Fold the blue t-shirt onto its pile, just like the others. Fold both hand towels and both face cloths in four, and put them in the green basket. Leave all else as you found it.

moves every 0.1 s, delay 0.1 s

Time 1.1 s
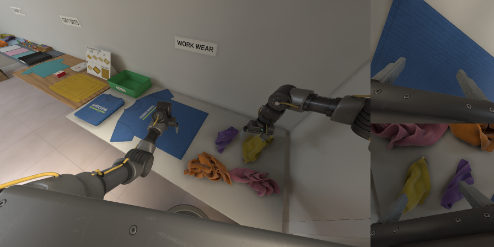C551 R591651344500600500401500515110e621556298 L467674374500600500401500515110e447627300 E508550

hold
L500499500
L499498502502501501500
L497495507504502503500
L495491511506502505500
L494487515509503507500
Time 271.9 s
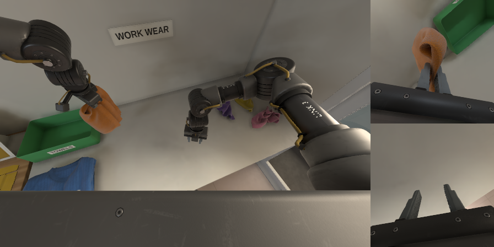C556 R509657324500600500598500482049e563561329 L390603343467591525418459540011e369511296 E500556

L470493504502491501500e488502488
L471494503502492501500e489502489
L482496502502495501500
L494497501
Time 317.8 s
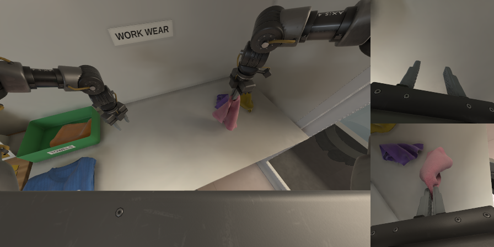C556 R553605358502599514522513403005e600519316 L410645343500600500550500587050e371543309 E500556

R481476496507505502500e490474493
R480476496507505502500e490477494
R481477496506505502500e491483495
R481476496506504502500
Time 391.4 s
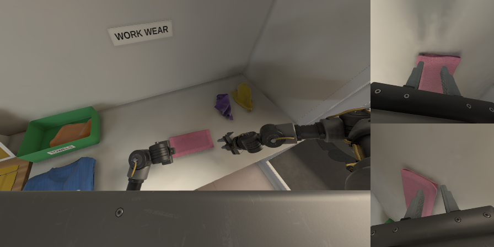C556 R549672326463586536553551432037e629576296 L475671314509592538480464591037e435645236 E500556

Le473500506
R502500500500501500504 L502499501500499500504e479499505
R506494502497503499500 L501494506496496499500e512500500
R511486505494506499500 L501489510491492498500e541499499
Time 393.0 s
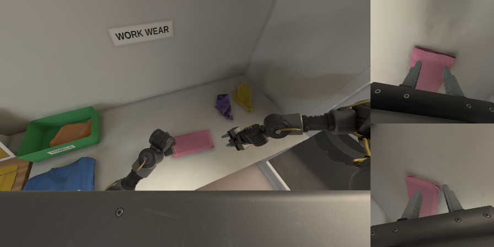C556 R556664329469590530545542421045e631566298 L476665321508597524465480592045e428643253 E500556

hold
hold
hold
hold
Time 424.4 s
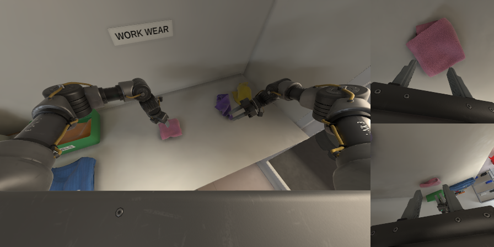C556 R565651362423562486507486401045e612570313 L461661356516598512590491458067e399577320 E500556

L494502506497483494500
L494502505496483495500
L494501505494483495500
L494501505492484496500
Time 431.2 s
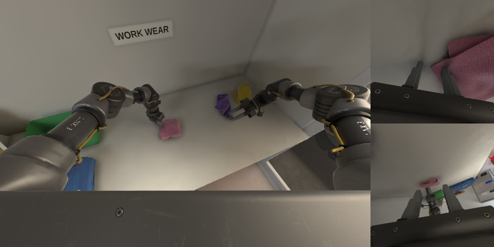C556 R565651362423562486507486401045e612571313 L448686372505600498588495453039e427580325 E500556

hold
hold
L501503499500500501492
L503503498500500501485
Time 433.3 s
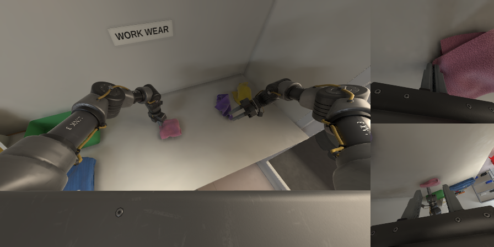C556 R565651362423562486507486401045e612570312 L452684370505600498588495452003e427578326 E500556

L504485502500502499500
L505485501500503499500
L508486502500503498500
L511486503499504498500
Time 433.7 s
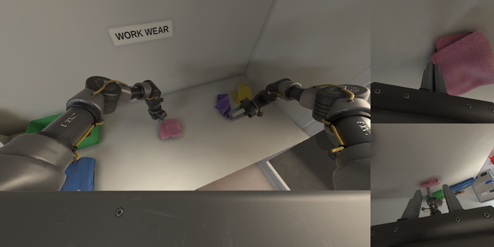C556 R565651362423562486507486401045e612571313 L455678371506600498586493449003e425574327 E500556

L515486504499505498500
L518486505500505498500
L519487504501505498500
L519488503501505498500
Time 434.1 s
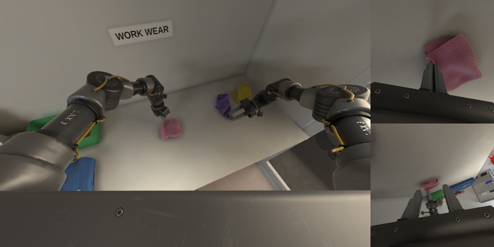C556 R565651362423562486507486401045e612570312 L462672372509600497582491443003e429570328 E500556

L518489504500506498500
L518489504500506498500
L519490503501505498500
L519491502501505498500
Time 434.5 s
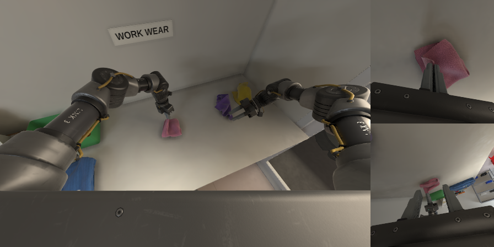C556 R565651362423562486507486401045e612570312 L469668374512599497577489437003e435568328 E500556

L516493501500505498500
L511495501
L506497501
L502499500501501500500
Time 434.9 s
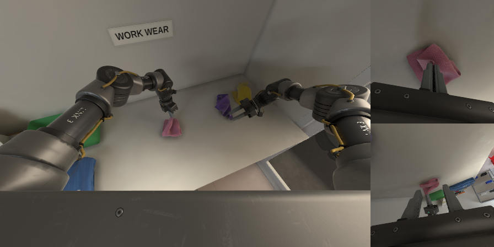C556 R565651362423562486507486401045e612570313 L475665374513599496574488434003e439567328 E500556

L500500500
hold
L499500500
hold
L500496499500501500500
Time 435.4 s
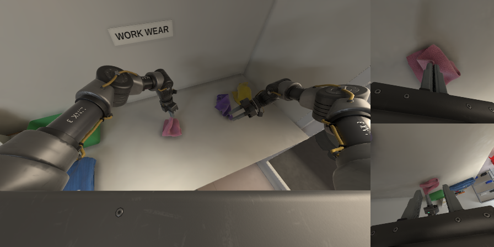C556 R565651362423562486507486401045e612571313 L475666374513599497573488433003e438567328 E500556

L500489498501504500500
L500480497502508500500
L501472495503511501500
L502466494503512501500
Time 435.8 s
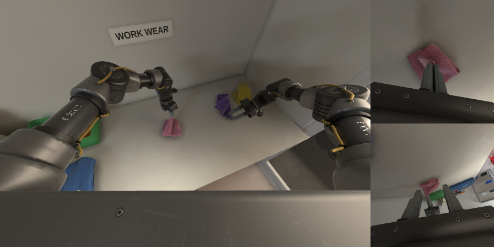C556 R565651362423562486507486401045e612571312 L475660374512599498568490427003e434560329 E500556

L503465493503513501500
L502465492504514501500
L502465492504513501500
L501465491503512500500
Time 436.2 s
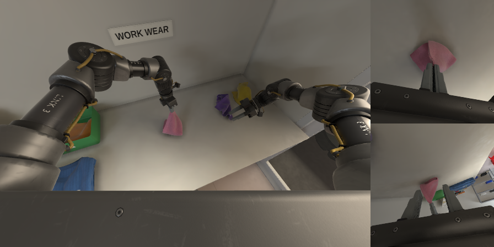C556 R565651362423562486507486401045e612571313 L476645371511599502553496415002e428547330 E500556

L502466490503512498500
L503466489503512498500
L503466488503511498500
L503466487503511497500
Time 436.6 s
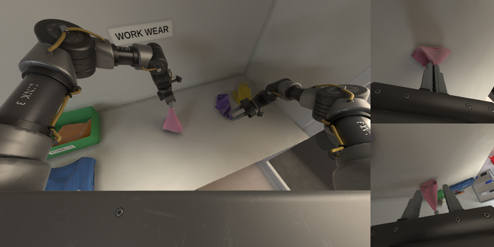C556 R565651362423562486507486401045e612571313 L477631367513599505538500408002e422535328 E500556

L503467487503511497500
L503466488503511497500
L503466489503511498500
L503466490503510497500e489474491
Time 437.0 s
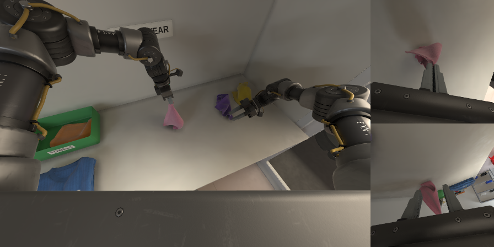C556 R565651362423562486507486401045e612571313 L478617361518598507523503403002e415525326 E500556

L503466491503509496500
L503465492503507496500
L503465492503507496500
L503465493503507496500
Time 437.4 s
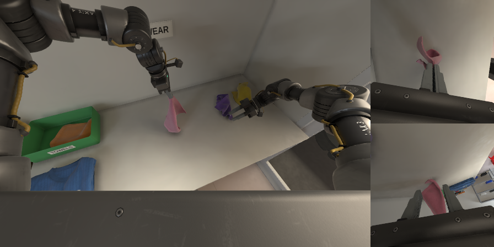C556 R565651362423562486507486401045e612571313 L479602358524597510512507401002e410516321 E500556

L504465494503507495500
L503469495503506496500
L502476495502504497500
L502484498502503498500
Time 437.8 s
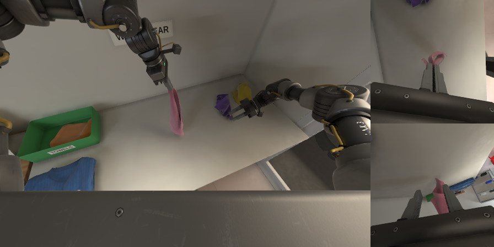C556 R565651362423562486507486401045e612571313 L481589355530595511503511401002e405510317 E500556

L501493499
hold
hold
hold
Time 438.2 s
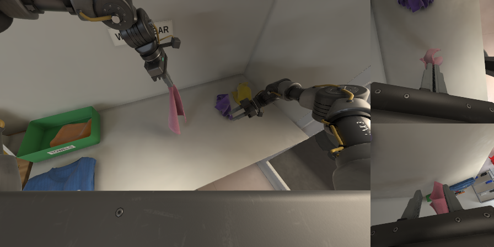C556 R565651362423562486507486401045e612571313 L481586355532594512502512401002e405509317 E500556

hold
hold
hold
hold
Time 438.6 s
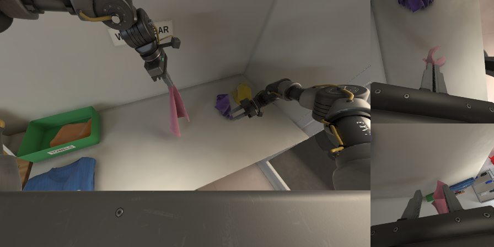C556 R565651362423562486507486401045e612571313 L481586355532594512502512401002e405509317 E500556

hold
hold
hold
hold
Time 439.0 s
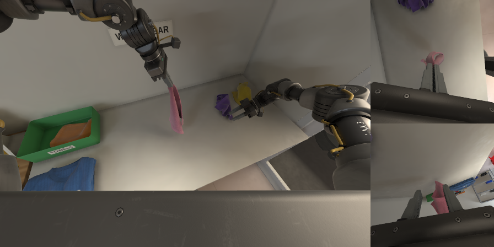C556 R565651362423562486507486401045e612571313 L481586355532594512502512401002e405509317 E500556

hold
hold
hold
hold
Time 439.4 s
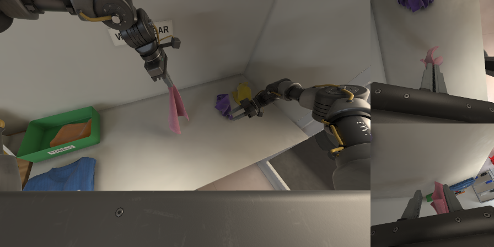C556 R565651362423562486507486401045e612571313 L481586355532594512502512401002e405509317 E500556

hold
hold
hold
hold
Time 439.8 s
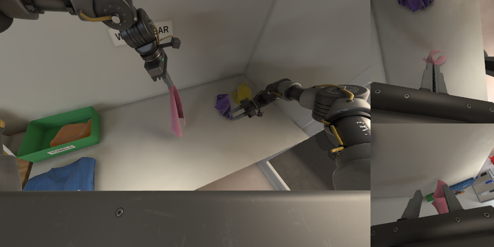C556 R565651362423562486507486401045e612571313 L481586355532594512502512401002e405509317 E500556

hold
hold
hold
hold
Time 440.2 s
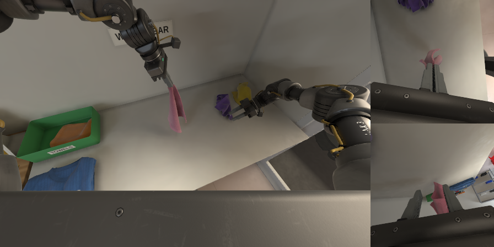C556 R565651362423562486507486401045e612571313 L481586355532594512502512401002e405509317 E500556

hold
hold
hold
hold
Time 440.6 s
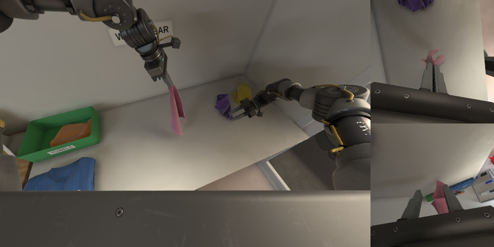C556 R565651362423562486507486401045e612571313 L481586355532594512502512401002e405509317 E500556

hold
hold
hold
hold
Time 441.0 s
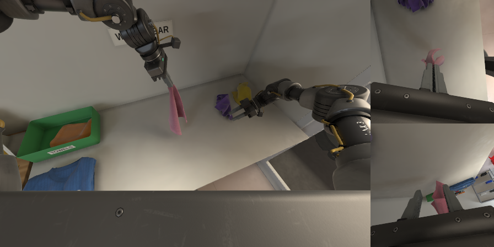C556 R565651362423562486507486401045e612571313 L481586355532594512502512401002e405509317 E500556

hold
hold
hold
hold
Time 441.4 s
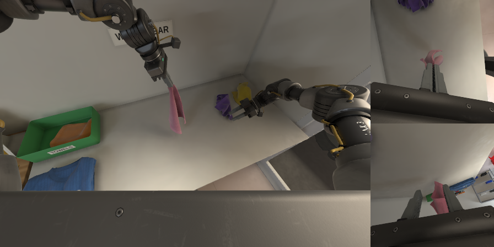C556 R565651362423562486507486401045e612571313 L481586355532594512502512401002e405509317 E500556

hold
hold
hold
hold
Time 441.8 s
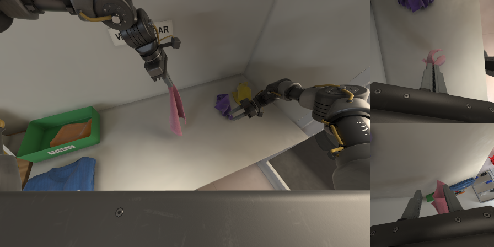C556 R565651362423562486507486401045e612571313 L481586355532594512502512401002e405509317 E500556

hold
hold
hold
hold
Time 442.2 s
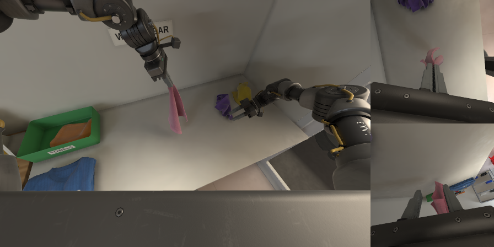C556 R565651362423562486507486401045e612571313 L481586355532594512502512401002e405509317 E500556

hold
hold
hold
hold
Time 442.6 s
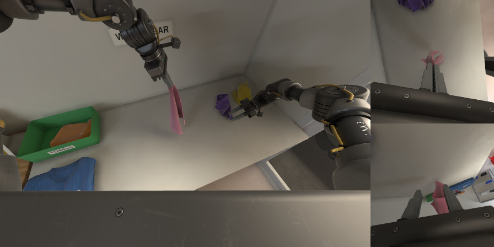C556 R565651362423562486507486401045e612571313 L481586355532594512502512401002e405509317 E500556

hold
hold
hold
hold
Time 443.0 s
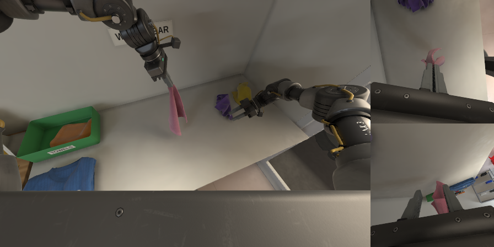C556 R565651362423562486507486401045e612571313 L481586355532594512502512401002e405509317 E500556

hold
hold
hold
hold
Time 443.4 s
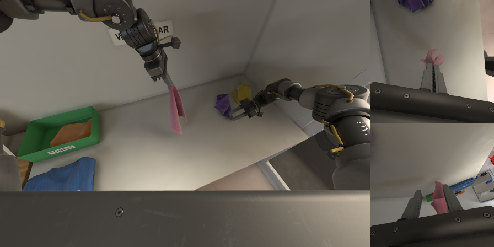C556 R565651362423562486507486401045e612571313 L481586355532594512502512401002e405509317 E500556

hold
hold
hold
hold
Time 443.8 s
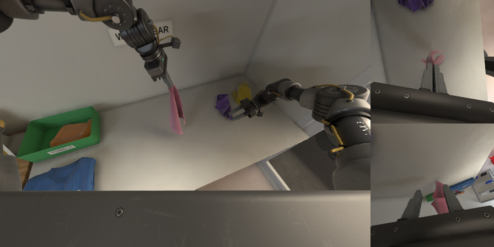C556 R565651362423562486507486401045e612571313 L481586355532594512502512401002e405509317 E500556

hold
hold
hold
hold
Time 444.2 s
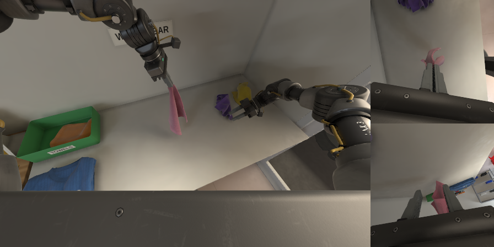C556 R565651362423562486507486401045e612571313 L481586355532594512502512401002e405509317 E500556

hold
hold
hold
hold
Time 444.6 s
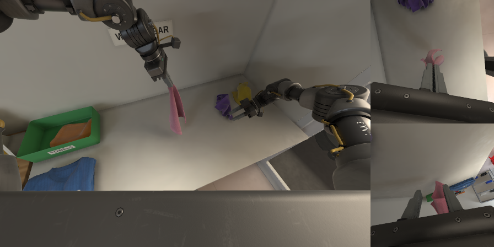C556 R565651362423562486507486401045e612571313 L481586355532594512502512401002e405509317 E500556

hold
hold
hold
hold
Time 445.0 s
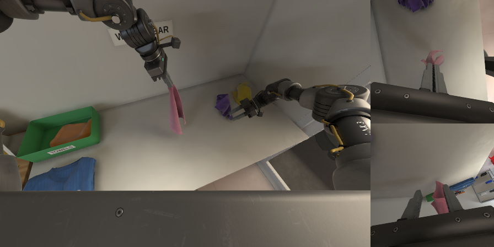C556 R565651362423562486507486401045e612571313 L481586355532594512502512401002e405509317 E500556

hold
hold
hold
hold
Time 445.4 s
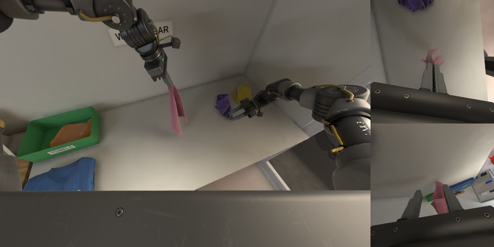C556 R565651362423562486507486401045e612571313 L481586355532594512502512401002e405509317 E500556

hold
hold
hold
hold
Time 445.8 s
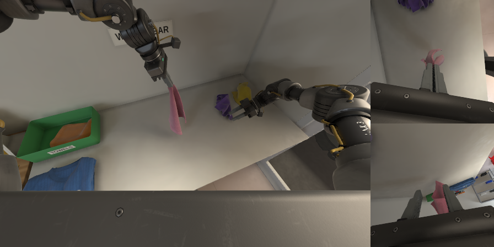C556 R565651362423562486507486401045e612571313 L481586355532594512502512401002e405509317 E500556

hold
hold
R495499498500501501500 L501500499500497500500
R489499496501502502500 L501500498500494500500
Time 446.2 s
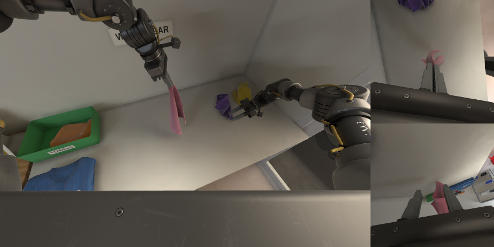C556 R565651362422562486507486401045e612571312 L481586355532594512502512401002e405509317 E500556

R484498493502504503500 L502500497500491500500
R480496492502505504500 L502499497500489500500
R478496492502506505500 L503499496500487500500
R478497492503505505503 L503499496501487500500
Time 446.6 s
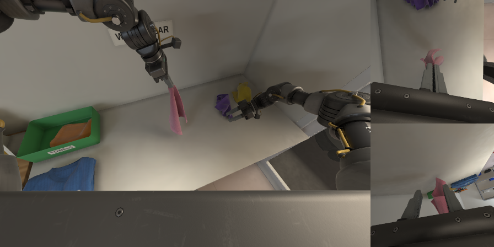C556 R558650359419558492502488401045e619575306 L482586354530594516516512402002e405509317 E500556

R479497493503505505500 L502500497501487500500
R479497493502506505500 L502500497500487500500
R479498493502506504500e511509485 L502500498500487500500
R481498493502506504500 L502500498500487500500
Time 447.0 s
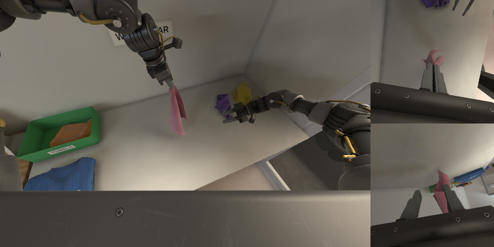C556 R549649356415553500494492400048e625580299 L483586353526594522534512407002e408508317 E500556

R481498494502505505500 L502500497500487500500
R482498494502505505500 L502500497500487500500e509494499
R482498495503506505500 L501500497500486500500
R482498495503506505500 L501500497500486500500
